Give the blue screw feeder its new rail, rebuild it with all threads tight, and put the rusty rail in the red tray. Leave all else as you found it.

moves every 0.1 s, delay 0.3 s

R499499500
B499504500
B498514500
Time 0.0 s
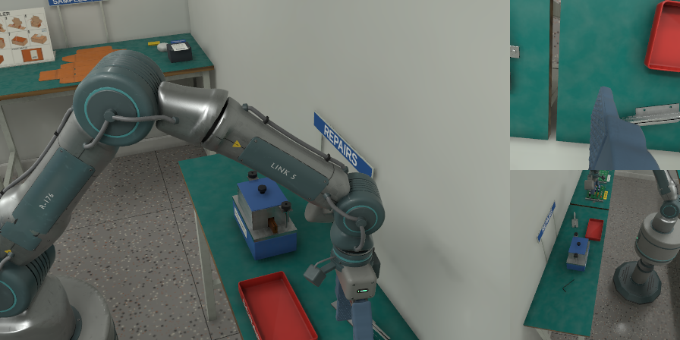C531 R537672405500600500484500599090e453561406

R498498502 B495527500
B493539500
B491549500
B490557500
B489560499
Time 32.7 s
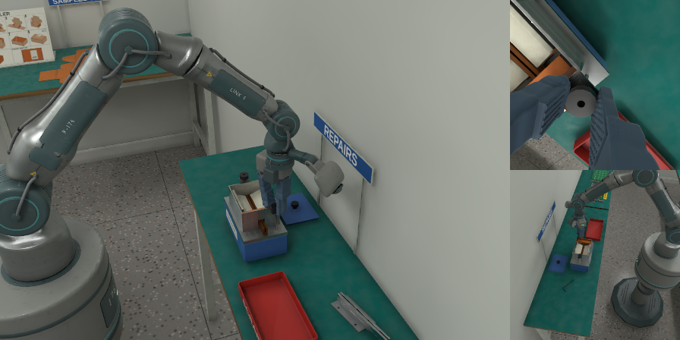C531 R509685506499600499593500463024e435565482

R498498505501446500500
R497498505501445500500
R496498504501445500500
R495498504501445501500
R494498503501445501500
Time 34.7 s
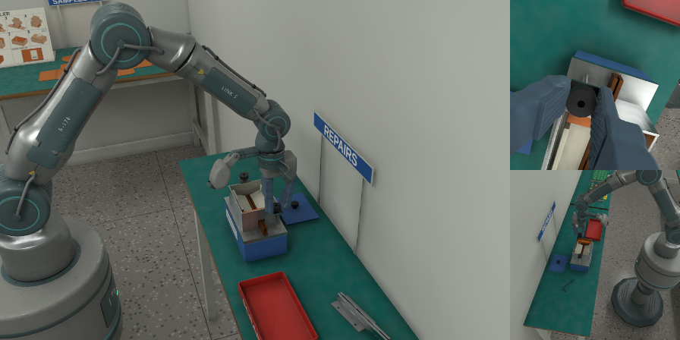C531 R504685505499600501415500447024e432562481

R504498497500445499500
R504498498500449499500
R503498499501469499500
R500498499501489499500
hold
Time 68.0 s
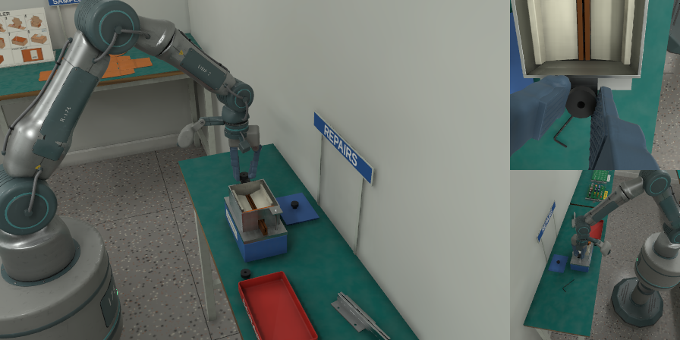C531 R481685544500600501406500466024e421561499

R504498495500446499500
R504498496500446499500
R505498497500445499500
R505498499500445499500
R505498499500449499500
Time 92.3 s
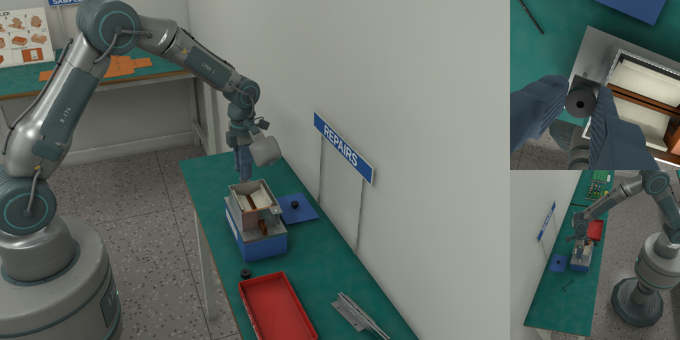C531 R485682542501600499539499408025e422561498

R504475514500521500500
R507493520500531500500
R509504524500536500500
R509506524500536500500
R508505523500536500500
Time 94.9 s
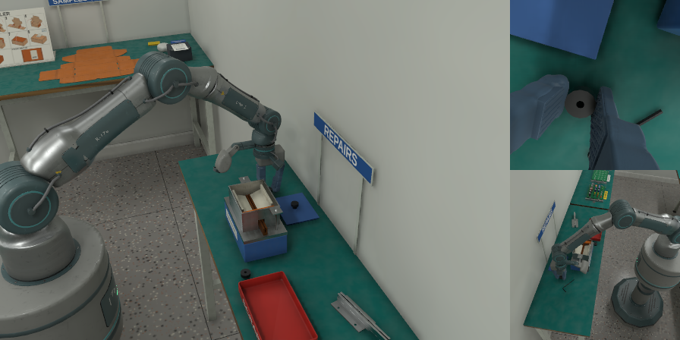C531 R498719574498600499405498468025e440600523

R499501499
R499501499
R499502499
R499498499
hold
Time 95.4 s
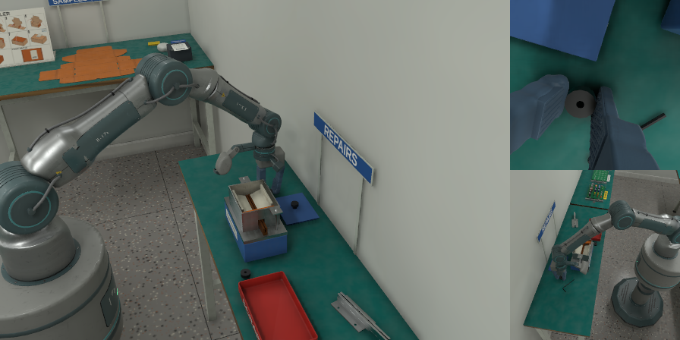C531 R498720574498600499405498468025e440600523

hold
hold
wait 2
R500499499500500500510
hold
hold
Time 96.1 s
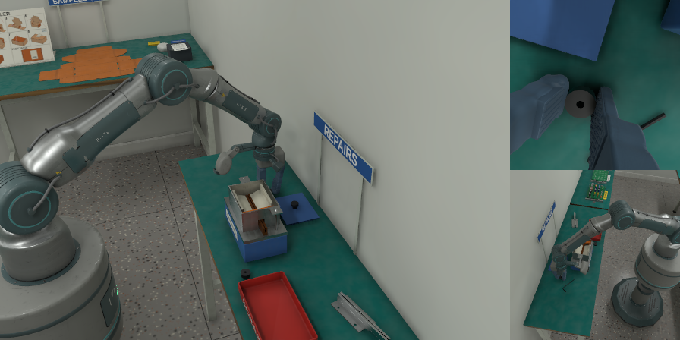C531 R498720574498600499405498468025e440600523

R499498499
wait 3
R498498499
R498495498
R498485498
R499473499
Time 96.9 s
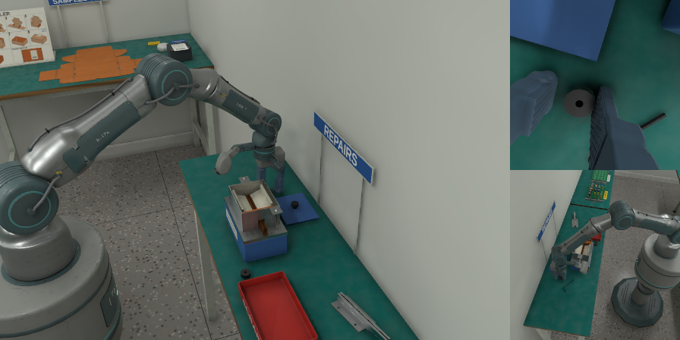C531 R498720574498600499405498468035e440600523

R499458499
R499446498
R498440495
R496442489500500500495
R491451475
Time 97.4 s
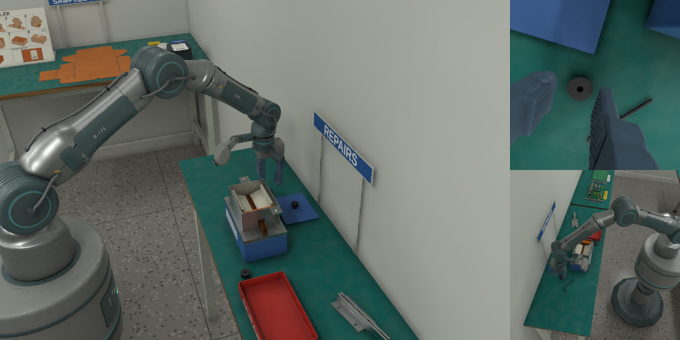C531 R497706574498600499405498468035e436590520

R486462461500500500489
R483475451
R482486446500500500484
R481492444500500499500
R480493443499500499479
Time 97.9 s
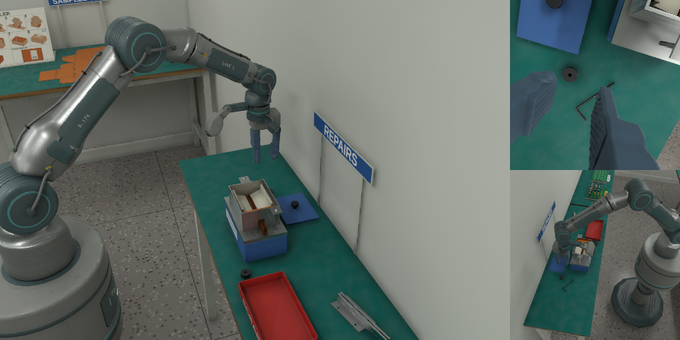C531 R493681562499600500405499468035e427569506

R480492443499500500500
R481495446
R485508455
R489520468
R494517483499500500500
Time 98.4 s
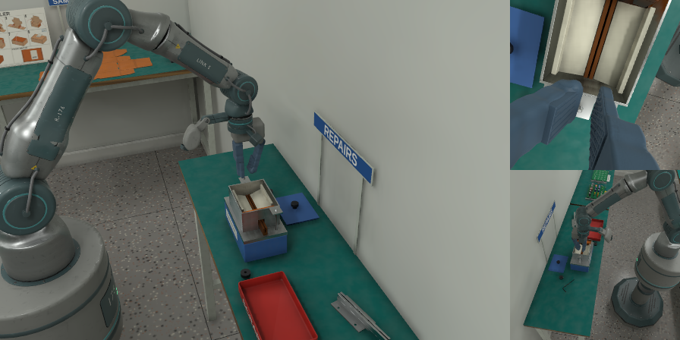C531 R482677532500600500405500468013e416554489

R497506494500500500503
R499499499500500500503
R499498500499500500503
R499499500499500500497
R499499499
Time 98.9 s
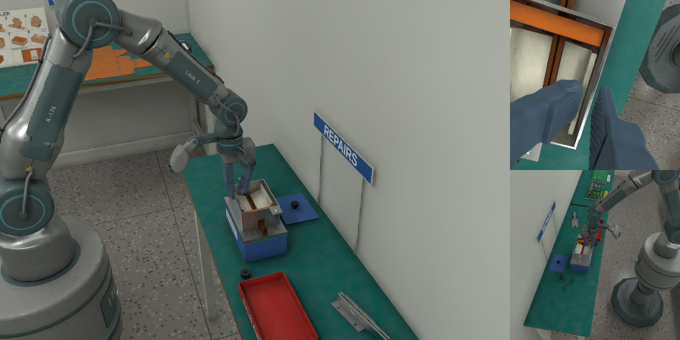C531 R478683520500600501405500468013e417553486

hold
hold
hold
R499507499501500500500
R499516499
R499518499
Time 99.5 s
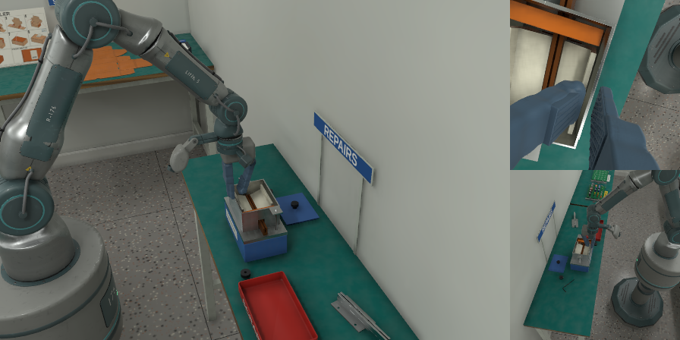C531 R478683520500600499405500468011e417553487

R500514500500500500497
R500508500
hold
R500499499
R500499499500500500494
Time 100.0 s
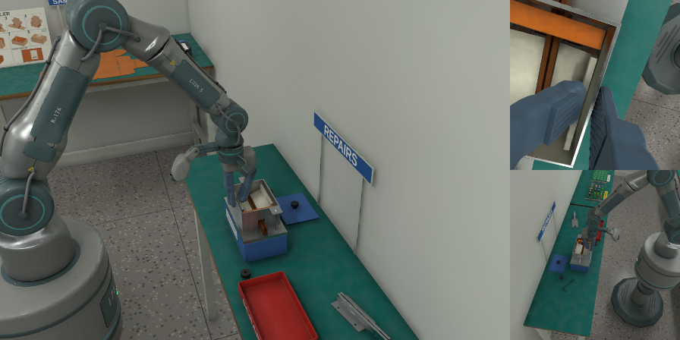C531 R479691521500600500405500468006e421557489

hold
hold
hold
hold
hold
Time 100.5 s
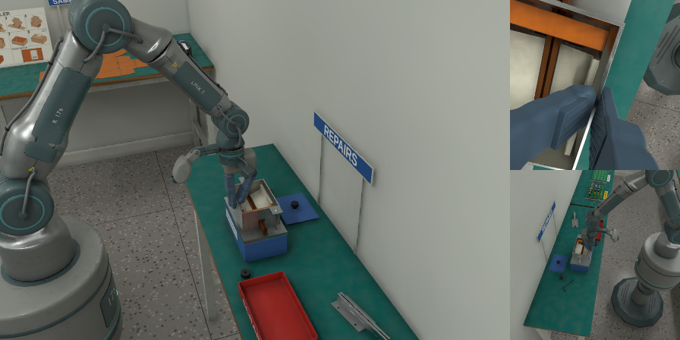C531 R479691520500600500405500468002e421557489

R499487499
R499476499
R499470499501500499500
R499469499
R500465499
R503463498
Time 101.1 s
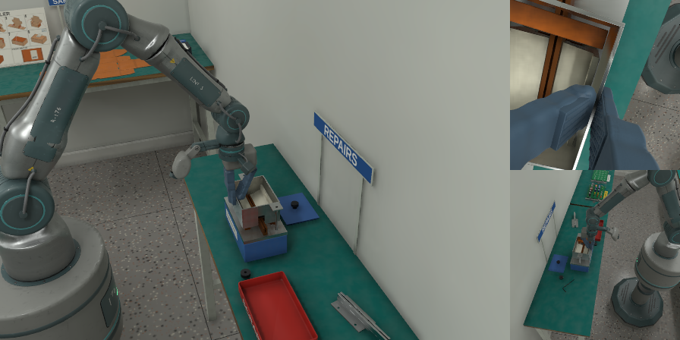C531 R479685520500600500405500468002e417554487

R517469493
R532478488
R542489485
R545496483
R545499483
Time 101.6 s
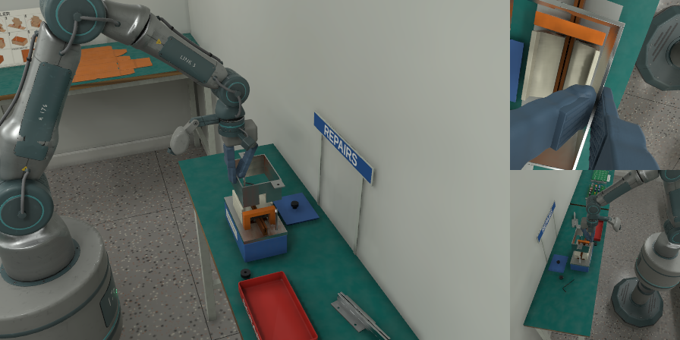C531 R484668519500600500405500468002e414551482

R544499483500501499500
R543502483
R542509484
R536521487
R528532490
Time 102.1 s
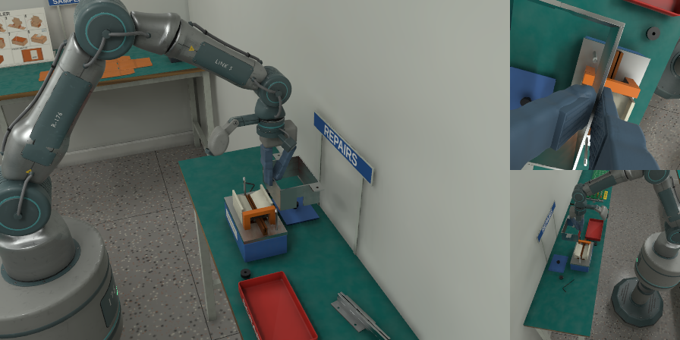C531 R508667510498600500405498468002e430561481

R516540494
R506544497
R500547499
R499547500
R499545501
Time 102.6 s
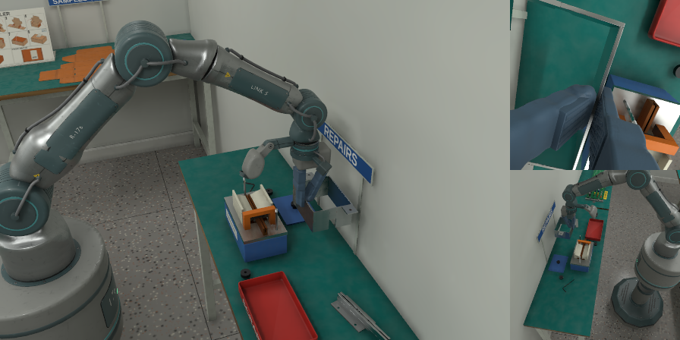C531 R524683504499600500405499468002e444574481

R499540500
R498524500
hold
hold
hold
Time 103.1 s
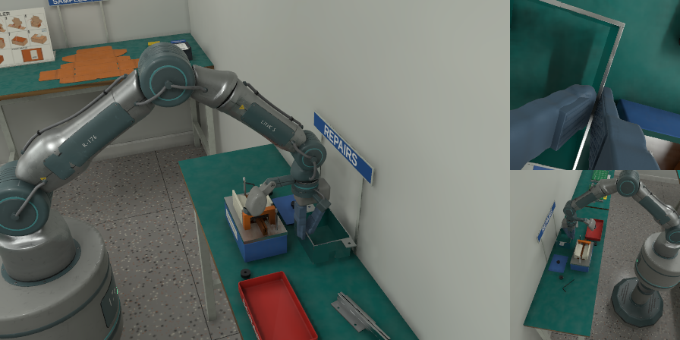C531 R524708504499600500405499468002e452584483

hold
hold
hold
R500498500
hold
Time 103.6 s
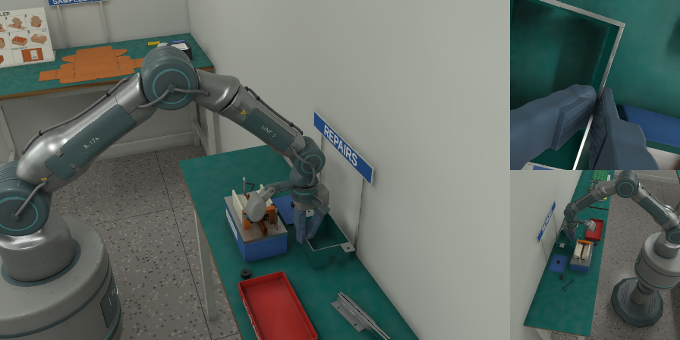C531 R524708504499600500405499468002e452584484

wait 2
R498498499
R498499499
R499500499
R499501499
R499502499
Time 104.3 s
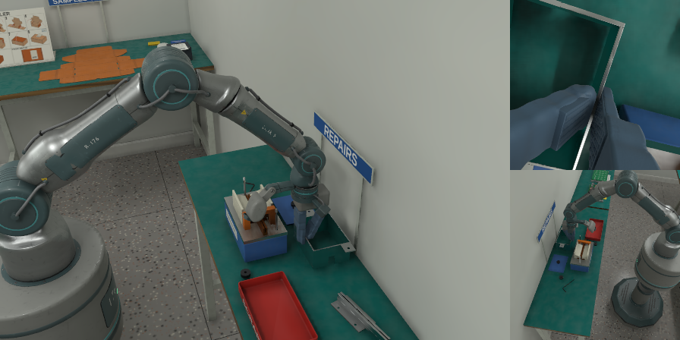C531 R524709504499600500405499468002e452584484

R499502499
R500501499
R499498500
hold
hold
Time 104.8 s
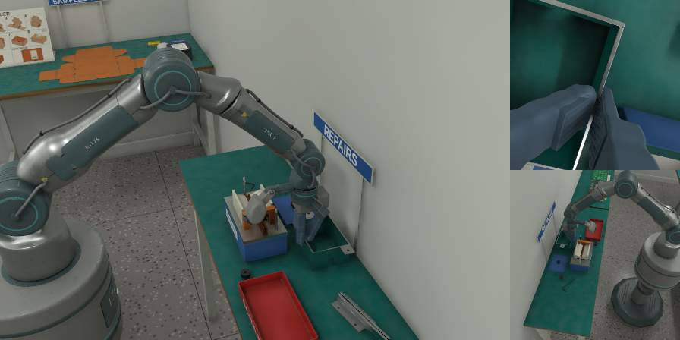C531 R524710504499600500405499468002e453585484

hold
hold
hold
R500498499500500500510
R500498499500500500505
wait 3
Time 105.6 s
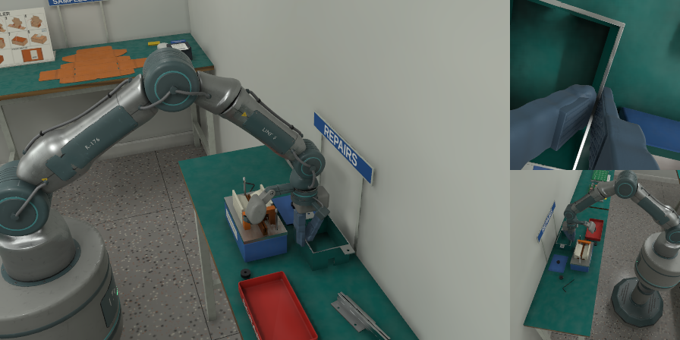C531 R524710504499600500405499468015e453585484

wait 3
R498498499
R498495499
R498486499
R498475500
R498460500
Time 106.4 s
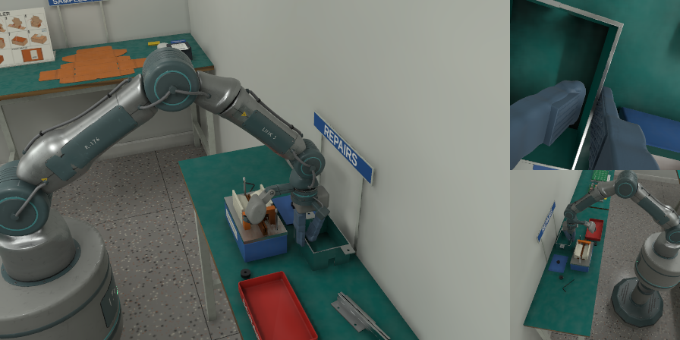C531 R524709504499600500405499468011e452585484

R497448500
R489446503
R478452508500499500503
R464467515
R454482519499500500504
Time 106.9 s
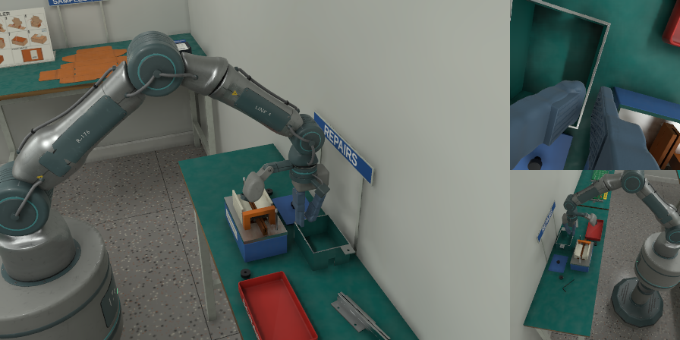C531 R522688504500600500405500468011e443573482

R448493521
R447498522
R447499522
R449502520
R459513516501500500503
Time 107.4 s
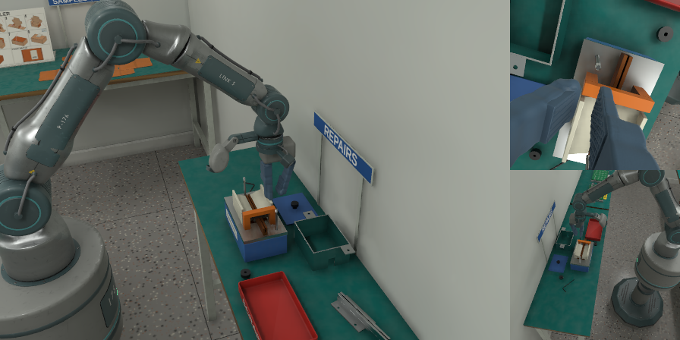C531 R498679515501600499405500468015e426559485

R471523511501499500503
R485518505
hold
hold
hold
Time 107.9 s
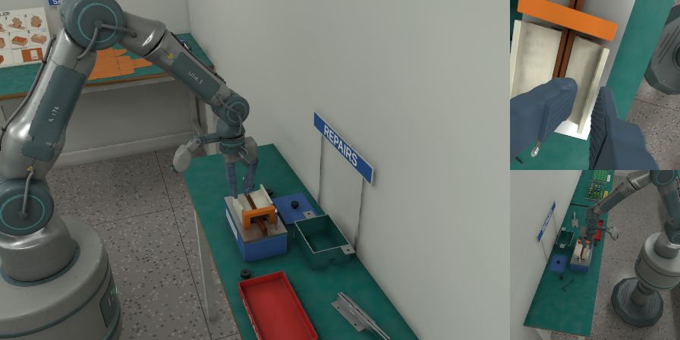C531 R479686523501600500406501467018e419555489

hold
hold
R500508499500501501500
R500516499
R500518499
R499514499500501500492
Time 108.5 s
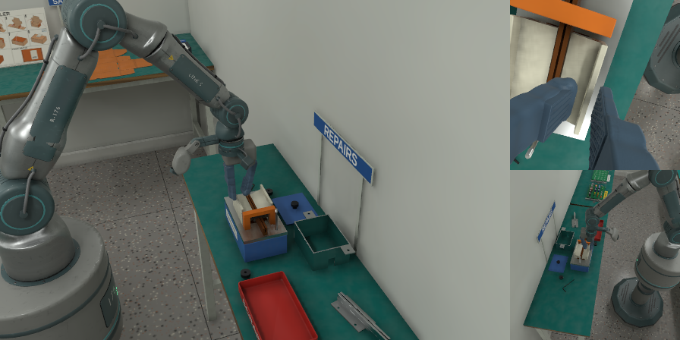C531 R479686523500600500405500467018e420556489

R500507499
R501501499
hold
hold
R499499499501500500490
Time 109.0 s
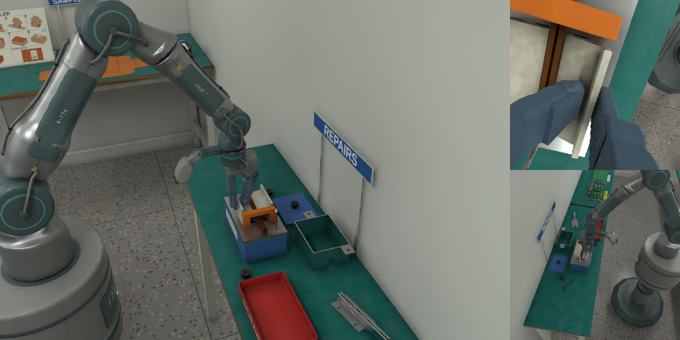C531 R480694523499600500405499469010e424559491

hold
hold
hold
hold
hold
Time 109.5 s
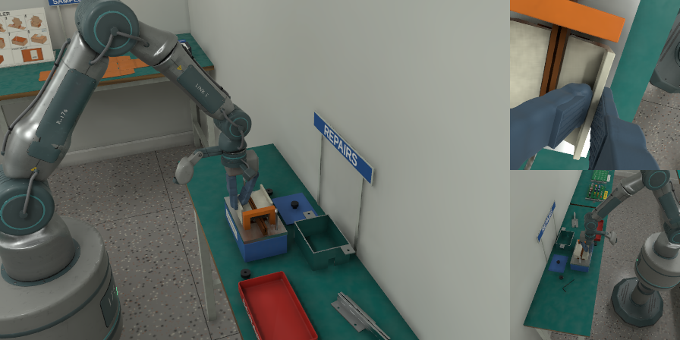C531 R480694523499600500405500469005e424559491

R500488499
R500476499
R499462499
R500454498
R507453490
R515458480
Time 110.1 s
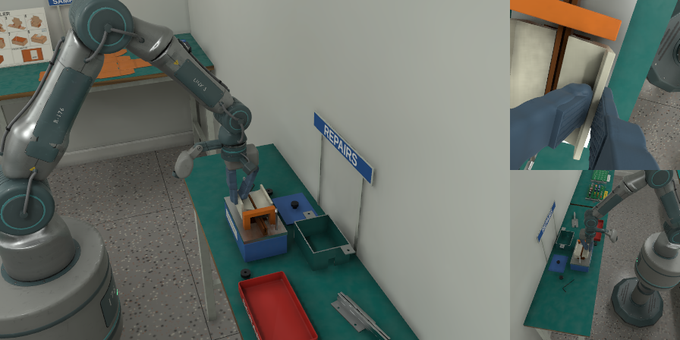C531 R480685523499600500405500469005e419555488

R524471469
R530485461499500500500
R534495458
R534498457499500500500
R534499457
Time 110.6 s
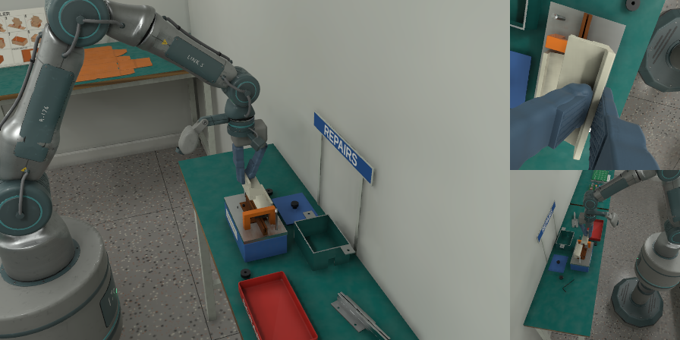C531 R492667509499600500405499469005e416551480

R534499457499500500500
R533502457
R532508459
R528520464500500500500
R522533472
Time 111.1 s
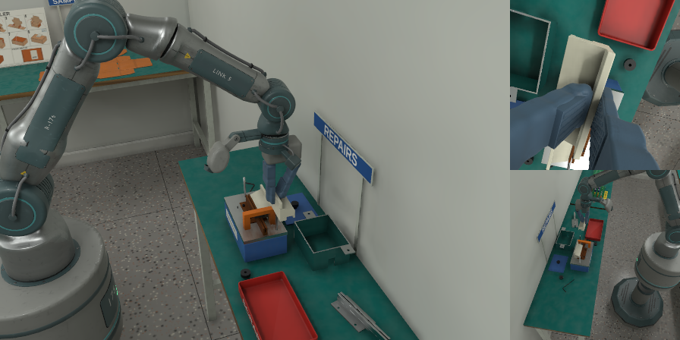C531 R510668485497600500405497468005e428557472

R513545483
R504551493
R500553499
R498553501
R498551501
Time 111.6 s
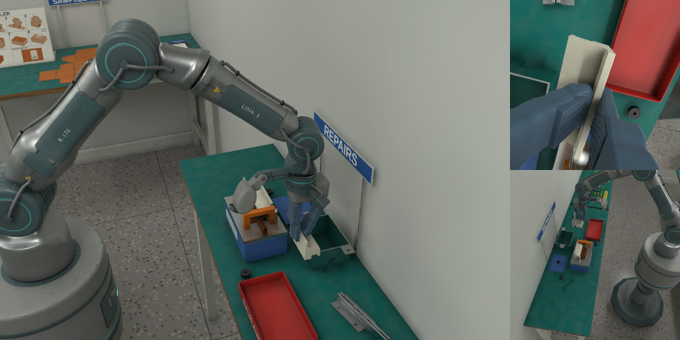C531 R519687474497600500405497468005e442568467

R498546501
R498527501
R499507500
R499497500
hold
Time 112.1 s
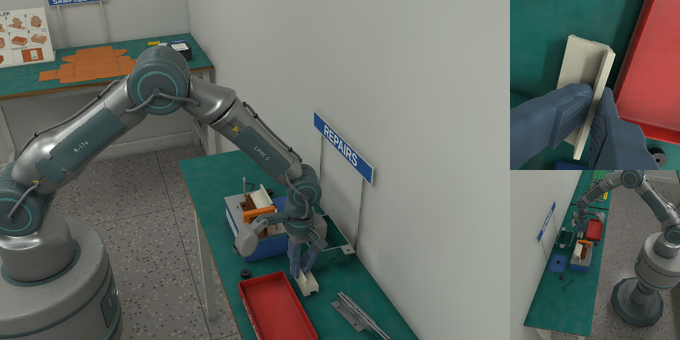C531 R519712474497600500405497468005e452581468

hold
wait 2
R500499500
R500500501499500499500
R500501501
R499501500
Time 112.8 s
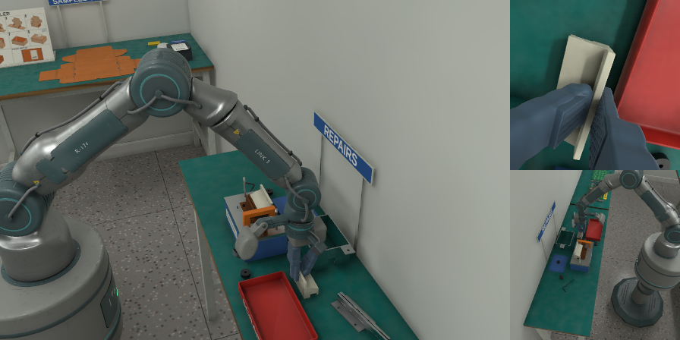C531 R519712474497600500405497468005e452581468

R499502499
R499502499
R499498500
R499498500
hold
